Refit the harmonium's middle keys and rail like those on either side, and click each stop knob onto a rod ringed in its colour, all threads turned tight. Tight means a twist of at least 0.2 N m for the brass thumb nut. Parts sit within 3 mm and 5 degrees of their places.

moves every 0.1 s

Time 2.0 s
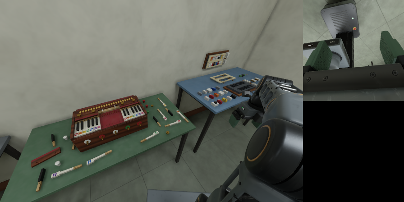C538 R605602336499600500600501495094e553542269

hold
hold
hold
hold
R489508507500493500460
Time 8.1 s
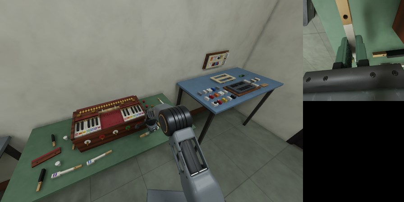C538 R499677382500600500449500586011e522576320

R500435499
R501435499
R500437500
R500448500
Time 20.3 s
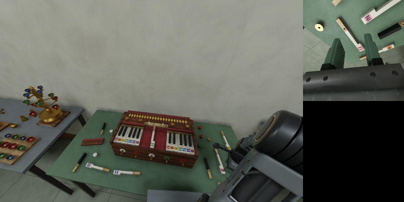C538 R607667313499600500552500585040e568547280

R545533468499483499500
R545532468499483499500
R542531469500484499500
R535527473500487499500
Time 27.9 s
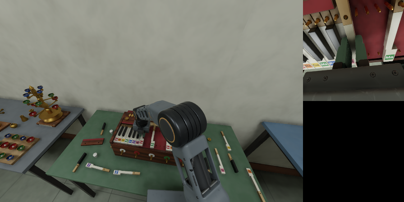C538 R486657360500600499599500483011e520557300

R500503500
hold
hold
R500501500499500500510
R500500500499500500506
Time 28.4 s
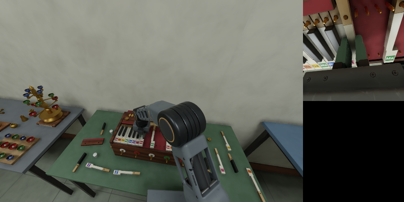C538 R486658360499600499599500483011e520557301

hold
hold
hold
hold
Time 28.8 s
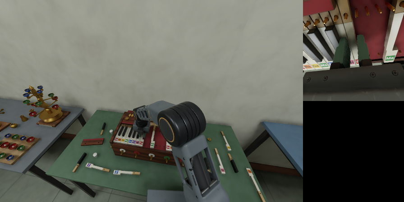C538 R486658360500600498599500483017e520557301

hold
hold
R502488500500501500500
R507477499500503500500
R524478494501513500500
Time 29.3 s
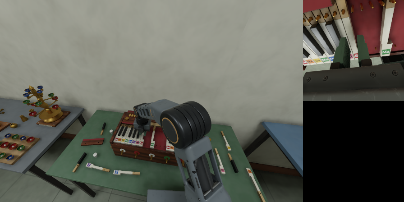C538 R488652359499600499598500480017e522555298

R543490488500523499523
R557497485500530499500
R560499484500532500500
R562500483500533500500
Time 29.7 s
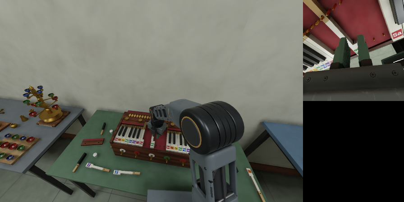C538 R508650354500600499584500445018e532548291

R562500483500534500500
R561500484500533499500
R562500484500533499500
R562500484500533499500
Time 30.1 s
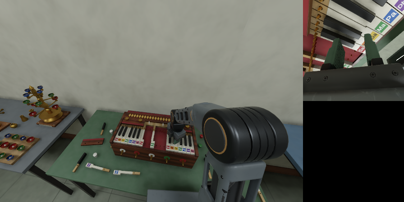C538 R537650346499600500543500410040e541544283

R563501483500534499500
R562501483500533499500
R562500484500533500500
R562500484500533500500
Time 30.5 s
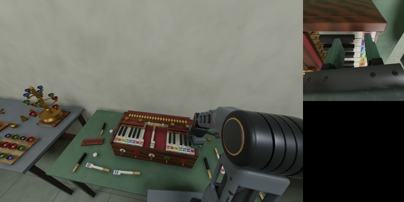C538 R563650339499600500496500400040e548543279

R562501484499533499500
R561508484499533499500
R560516485500532499500
R559522485500531499500
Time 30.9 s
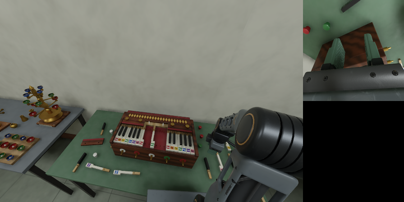C538 R588655333499600500451499413040e556544280

R558525485500530499500
R558527486500530499500
R557527486500530499500
R557527486500531499500
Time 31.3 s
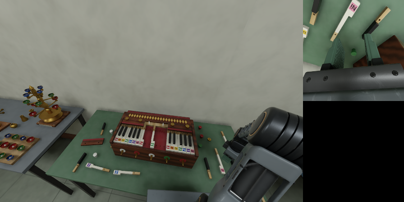C538 R612665327499600500418499442040e571550286

R557527486500530499500
R558527485500530499500
R558527485500530499500
R557527485500530499500
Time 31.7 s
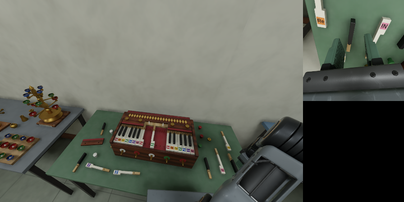C538 R636677320499600500401499483040e588561289

R555526486500529499500
R546522489500524499500
R534517492500518499500
R519509496500510499500
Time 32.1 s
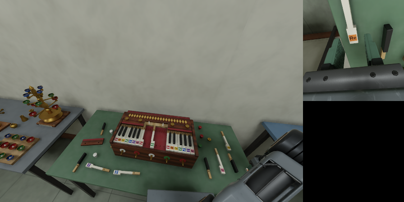C538 R653685316499600500401499515040e600573288

hold
R501500500
hold
R500502499500500500486
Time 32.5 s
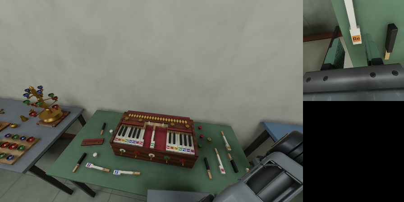C538 R653685316500600500401500516040e601574288

R498508491
R496516482
R495520478
R495520480
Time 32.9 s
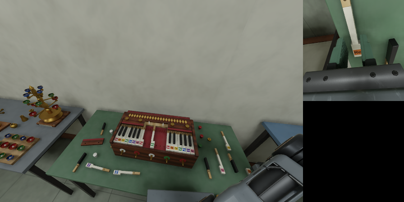C538 R652692309500600500401500516026e603575286

R497518488
R499515496
R500510500
R500505501
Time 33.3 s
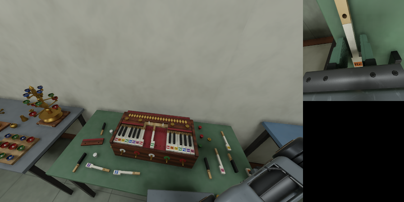C538 R651697307500600500401500516026e605578285

R500502500
hold
hold
R500500500500499500474
hold
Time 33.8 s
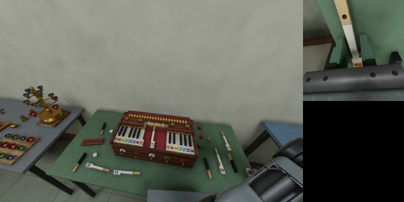C538 R651698307500600500401500516026e606579286

hold
hold
hold
hold
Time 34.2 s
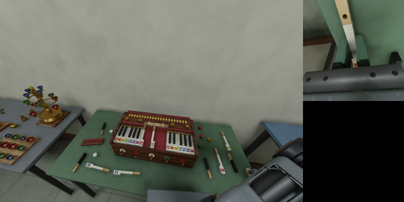C538 R651698307500600500401500515012e606579286

hold
hold
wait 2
R500486500
R497472501500499500500
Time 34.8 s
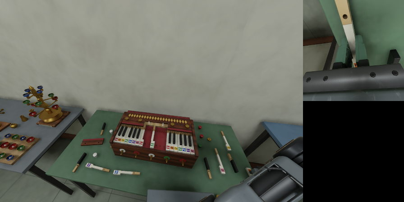C538 R651694307500600500401500515011e605578285

R483463505500491500500
R467463511500482500500
R455464515500475500500
R448466517500471501500
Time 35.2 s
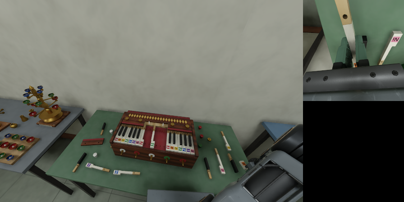C538 R637679311501600500401501487011e593563285

R447468517500470501500
R446468518500470501500
R445468518499469501500
R446468518499470501500
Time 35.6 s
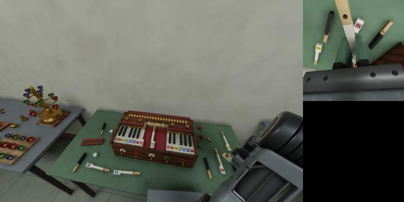C538 R614665319500600500416500446011e575551283

R446467518500469500500
R446468517500469501500
R444472518500469501500
R442477519500468501500
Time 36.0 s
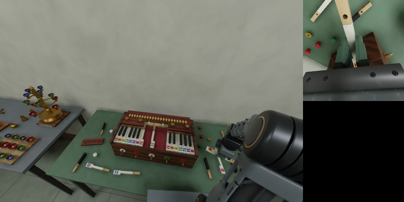C538 R592652326501600500447500415011e558544277

R440486520500466501500
R439493521500465501500
R439497521500465501500
R437497521500465501500
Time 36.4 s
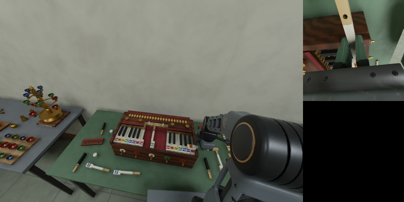C538 R566649334500600500495500400011e549542274

R438497521500465501500
R437497522500464500500
R437498521500465500500
R438498521500465501500
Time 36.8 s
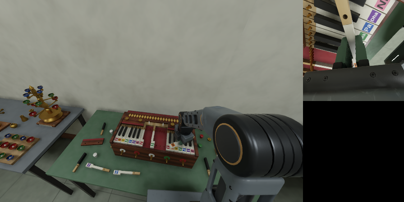C538 R540648342501600500544499410011e544542277

R438497521500465501500
R438497521500465501500
R437498521500465501500
R437500522500465501500
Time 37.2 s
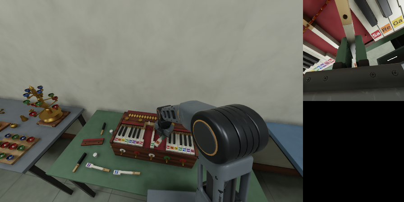C538 R514647351500600500582500443011e536545285

R437501521500465500500
R441503520500467500500
R457511514500475501500
R477518508500487501500
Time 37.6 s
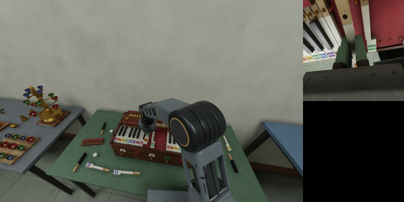C538 R494650357500600500598500481011e526551294

R491514504500495501500
R497506502
hold
hold
R500501500
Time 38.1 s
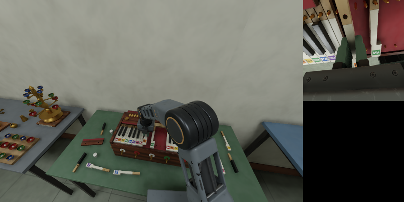C538 R492653358500600500599500483011e524553297

R500502500
R501504500499499500500
R501505501
R500505501500500500500
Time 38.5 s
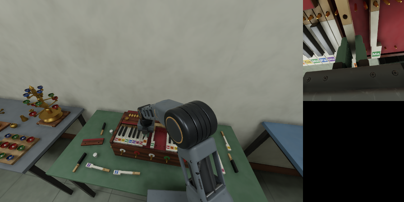C538 R493654358500600499599500484011e524554297

R500505500
R500506500
R500506500
R500505500
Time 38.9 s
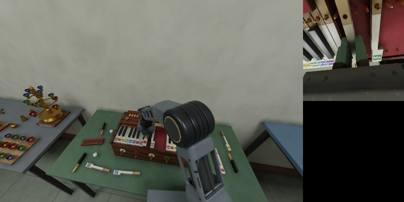C538 R492657358500600499599500483011e523555298

R500505500
R500506500
R500506500
R500505500
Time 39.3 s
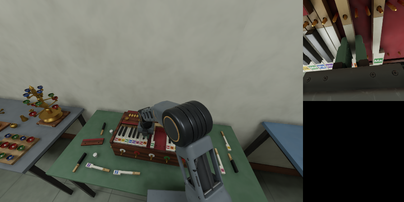C538 R492659358500600499599500483011e523555299

R500505500
R500504500
hold
R500500500
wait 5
R500500500500500500510
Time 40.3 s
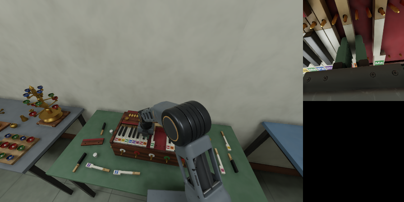C538 R492660358500600499599500483011e523556300

R500500501500500500506
hold
hold
hold
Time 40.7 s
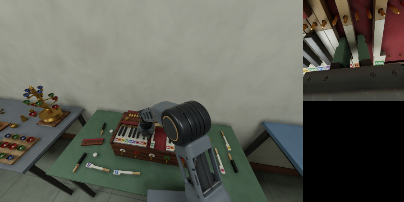C538 R492660358500600499599500483018e522556300

hold
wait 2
R500487500
R503475500
R519472500
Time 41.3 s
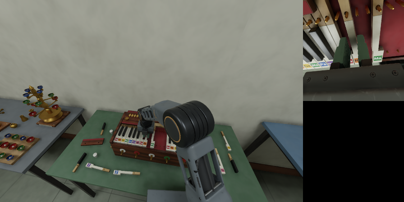C538 R493655358500600499599500483017e524554298

R537479500500500500523
R552488501500499500500
R559493501
R563496501
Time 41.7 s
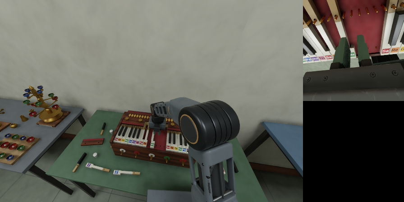C538 R512649359499600500599501484017e533549293

R563497500
R563497500500499499500
R563497501
R564498501
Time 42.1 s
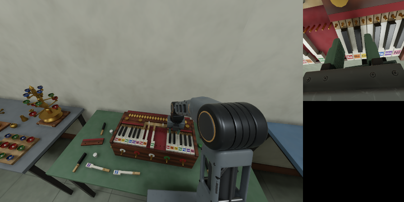C538 R538647359499600500599501485040e542547291

R563498501500499499500
R564499501
R563500501
R564503501
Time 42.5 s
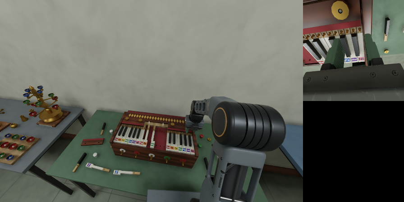C538 R565647360499600500599501486040e551548291

R562507501499499499500
R560516501
R557524502500499499500
R556530502
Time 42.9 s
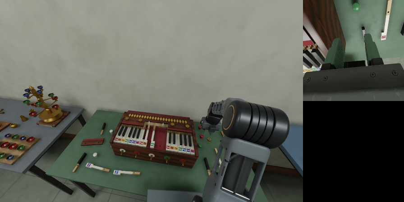C538 R590653360499600499599500487040e562553297

R555532501
R554532501
R554532502500499499500
R555533502
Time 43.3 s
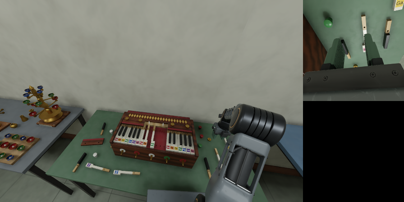C538 R610664361500600499599500487040e576564305

R555533501
R555532501
R552531501501499499500
R542526501
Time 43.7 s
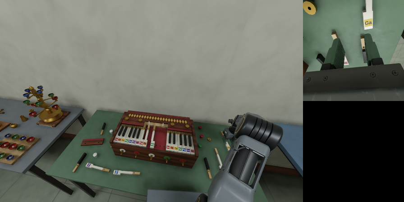C538 R635679361500600500599500489040e589580309

R532520501
R517511502
hold
R500500501500500500500
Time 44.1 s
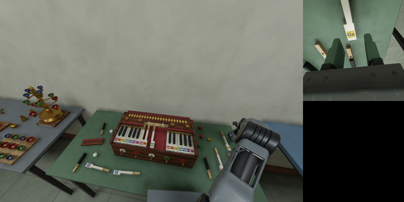C538 R644684361500600500599500489040e594588309

R500500500
hold
R500502502500500500486
R500508512
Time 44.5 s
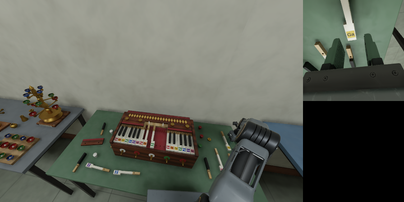C538 R644684362500600500599500489040e595589310

R500515522
R500520528
R501521527
R501519518
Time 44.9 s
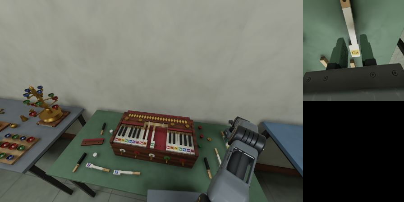C538 R644691370500600500599500489026e595602315

R501516508
R500510502
R500506501
hold
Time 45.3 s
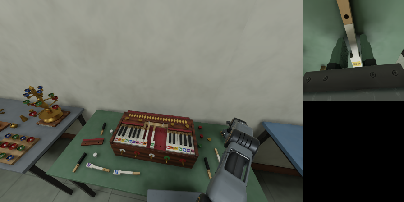C538 R644697374500600500599500489026e595608316

R500500500500501500500
R500500500500501500474
hold
hold
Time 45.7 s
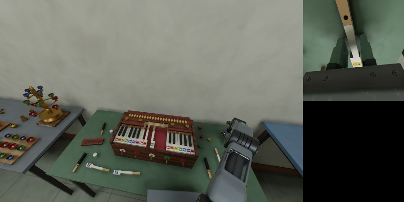C538 R644697374500600500599500488026e595609316

hold
hold
hold
hold
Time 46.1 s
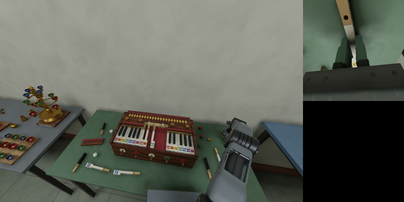C538 R644697374500600500599500488011e595609316

hold
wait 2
R500487499
R497474499
R485463498
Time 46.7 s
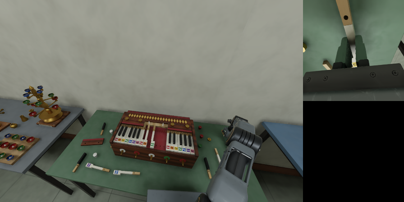C538 R643690374500600500599500488011e595604316

R470462497
R457462496
R450465495
R447467494500501500500
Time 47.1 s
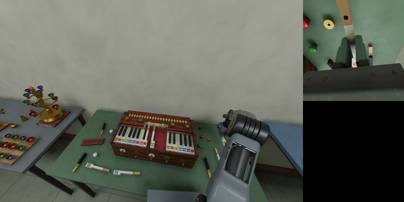C538 R625675372500600500599500488011e585582313

R445467494
R445468494
R446468495
R446467495
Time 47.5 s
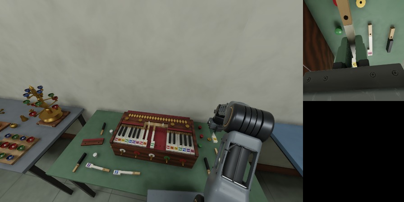C538 R606663369501600500599499487011e572564307

R446467494499501501500
R445469494
R443472494
R441480494
